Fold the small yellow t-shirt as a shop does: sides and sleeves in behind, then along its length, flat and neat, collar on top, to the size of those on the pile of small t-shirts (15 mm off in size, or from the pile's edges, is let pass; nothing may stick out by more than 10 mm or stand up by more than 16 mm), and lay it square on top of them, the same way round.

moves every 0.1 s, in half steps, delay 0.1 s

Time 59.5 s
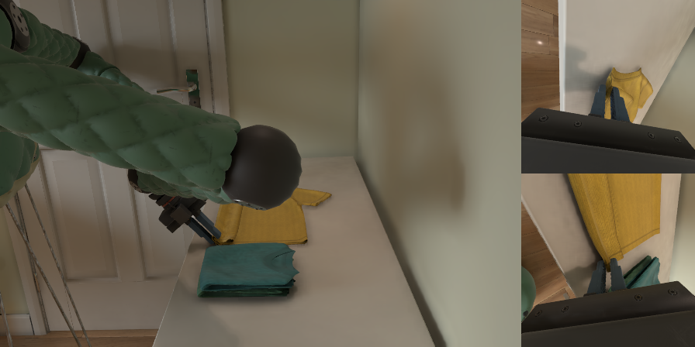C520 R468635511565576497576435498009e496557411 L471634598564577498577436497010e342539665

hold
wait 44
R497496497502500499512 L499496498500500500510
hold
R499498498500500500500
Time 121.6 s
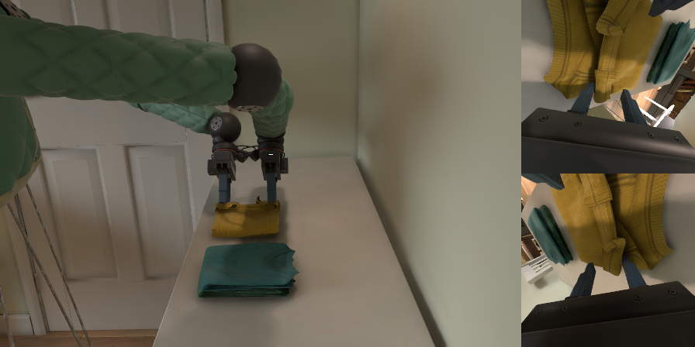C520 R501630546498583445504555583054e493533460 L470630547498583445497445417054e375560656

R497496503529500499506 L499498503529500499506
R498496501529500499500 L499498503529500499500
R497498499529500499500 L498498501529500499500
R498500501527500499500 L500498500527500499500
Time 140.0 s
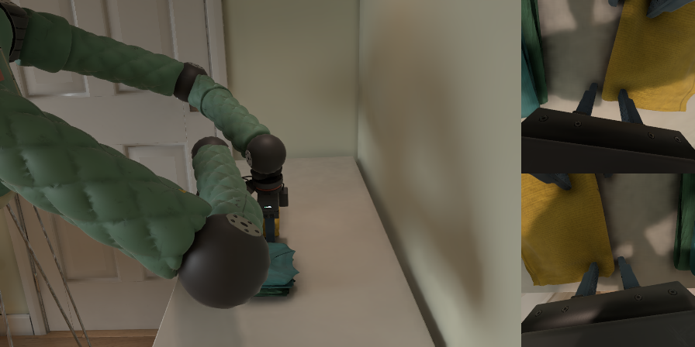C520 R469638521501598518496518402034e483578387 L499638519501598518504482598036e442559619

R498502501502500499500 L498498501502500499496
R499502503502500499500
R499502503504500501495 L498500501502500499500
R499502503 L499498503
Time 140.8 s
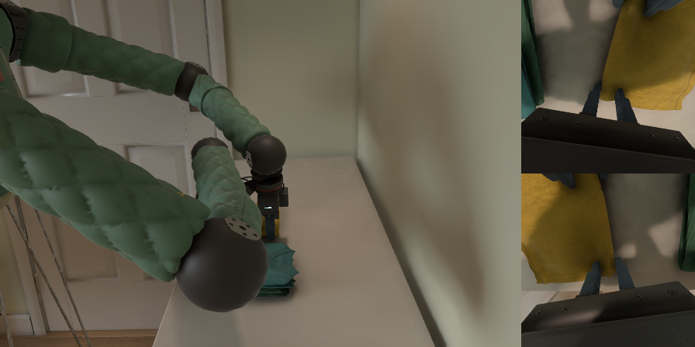C520 R469638522501598521496521402024e482579386 L499638520501598521504479598024e443558618

R498500501502500499497 L499500503502500499497
R498500501503500501500 L498500501502500499500
R498502501503500501497 L498498501502500499497
R498502501502500499500 L499498503503500501500
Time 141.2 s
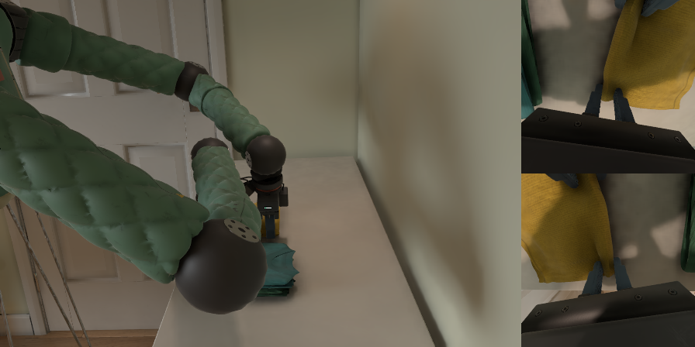C520 R469638523501597523496523403019e482579385 L499637521501598522504478597019e443558618

R498500501502500499497 L499500503503500501497
R496500501 L499500503502500499500
R496502501502500499497 L499500503504500499497
R497502503
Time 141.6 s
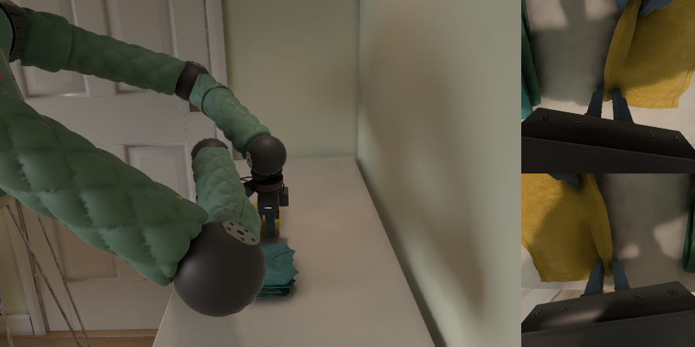C520 R469637523501597524496524403015e481580385 L499637521501597524504476597015e443557618

R499500503502500499497 L499500503502500499497
L499500503502500499500
R498502501503500501497 L497500503503500501497
R497502503 L499500503503500501500
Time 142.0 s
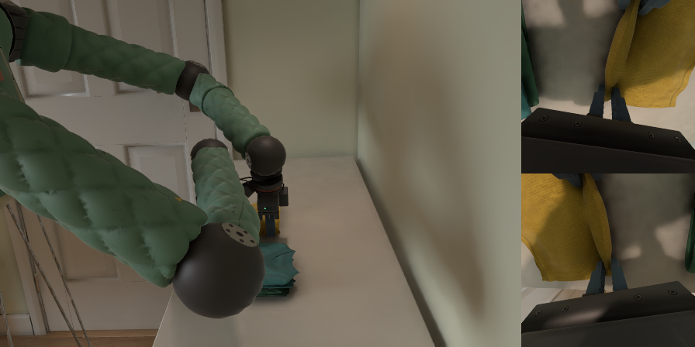C520 R469637524501597526496526403011e481580385 L499637522501597525504475597012e444557618

R497500503502500499497 L499500503502500499497
R499500503 L499498503502500499500
R499502503502498499500 L499500503502500499500
L499500503502500499500
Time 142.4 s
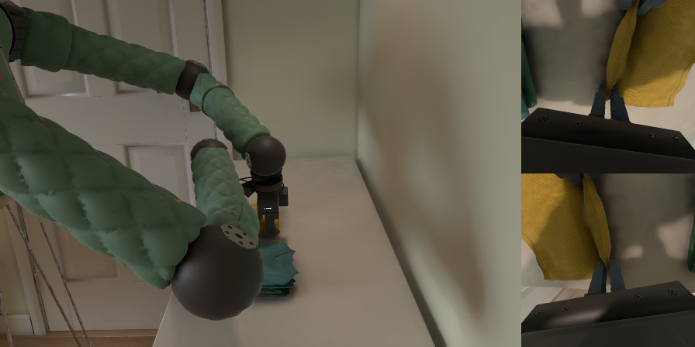C520 R469637524501596527496527404009e481581384 L499637522501596527504473596010e444557618

hold
R499498498 L499498498
R497498499500500500504
hold
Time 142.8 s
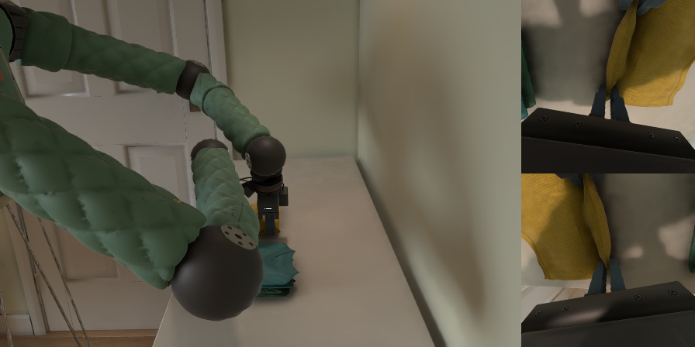C520 R469637524501596528497528404009e481580384 L499637522501596527504473596010e444557617

hold
R497498499500500500497
R497498499500500500496
R498498501500500500496
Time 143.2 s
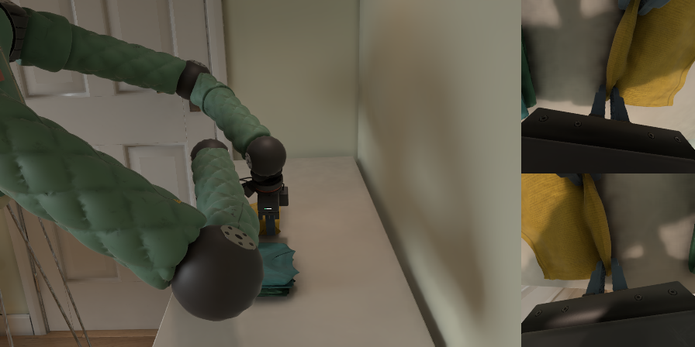C520 R469637524501596528496528404011e481581384 L499637522501596527504473596010e444557617

hold
R499500498
hold
hold
hold
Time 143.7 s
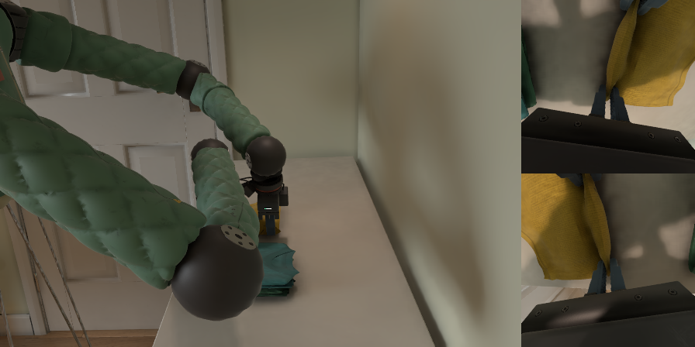C520 R469637524501596528496528404009e481581384 L499637522501596527504473596010e444557617

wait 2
R497500499500500500495 L497500499500500500495
R497500499500500500495 L497500499500500500495
R499500498500500500495 L498500501500500500495
R499502498
L499502498
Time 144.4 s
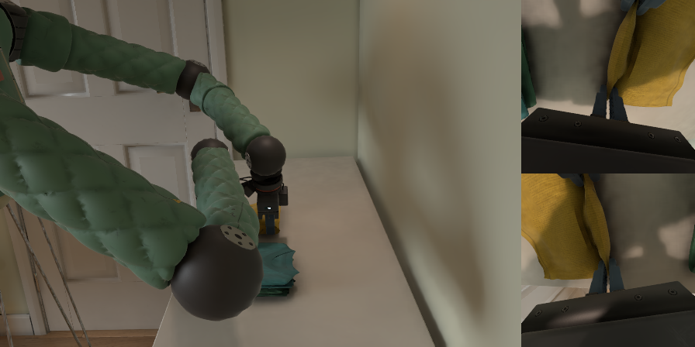C520 R469637524501596528496528404006e481581384 L499637522501596527504473596007e444557618

hold
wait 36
R499492498 L497492499
R499480498497500499500 L497482499
R497472499 L500474500497500499500
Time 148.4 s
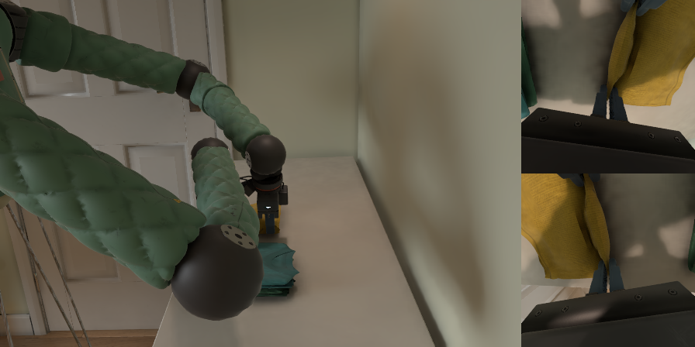C520 R469635524501596527496527404006e481580385 L499635522501596527504473596006e444556618

R497468499498500501500 L499468498
R497464497498500501500 L497464499498500501500
R497462497496500501500 L497462499498498501500
R497458497496498499500e516476510 L499456498496498499500
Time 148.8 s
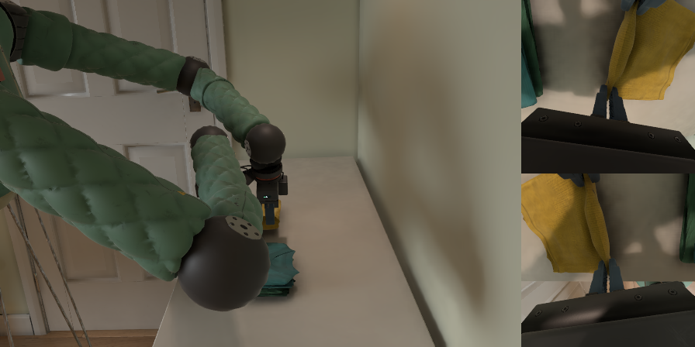C520 R469627524501597525496525403006e483577386 L499627523501597525503475597006e444553620

R497454499e518472509 L499454498
R499450496498498501500 L497452499498500501500
R499450496496498501500 L497450497496498501500
R499448496496498499500 L499446498496496499500
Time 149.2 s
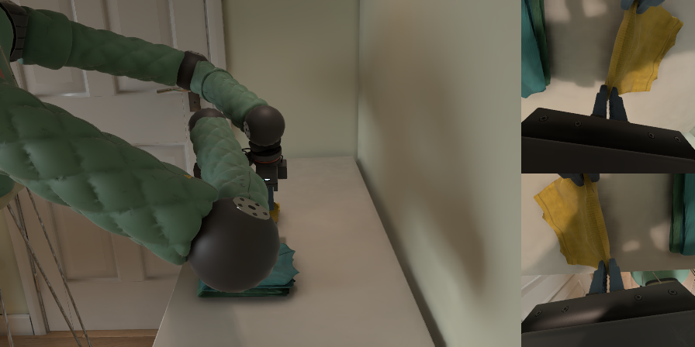C520 R469617524501597522498522403006e487571388 L499617523501598522502478598006e443549622

R496450495496498499500 L500448500
R496448495496496499500 L499448498496498501500
R499448496496496501500 L499448496496496501500
R499450496494496502500e516468511 L497450499496496499500
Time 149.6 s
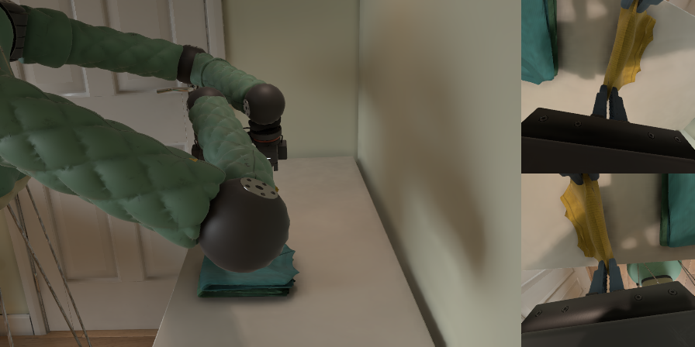C520 R469607523500598520500520402006e490566390 L500607523500598519500481598006e443545624

R498452494494496500500 L497452499496496499500
R497452492496494499500 L498452501496494499500
R499452490496492499500 L499454498496492499500
R499452485496488499500 L501452497496488499500
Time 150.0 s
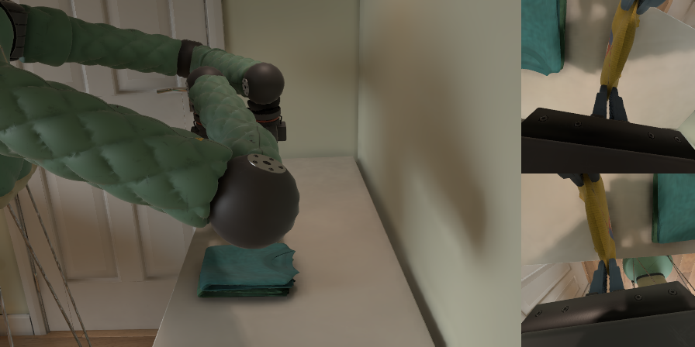C520 R469597522499599516504516401006e493559391 L500597523500599515496485599006e442542626

R499452485496486499500 L499452498496486501500
R502452480494484500500 L500452500496484499500
R501454478494482500500 L499454498496482499500
R503456476496478499500 L499456498494478500500e499490504
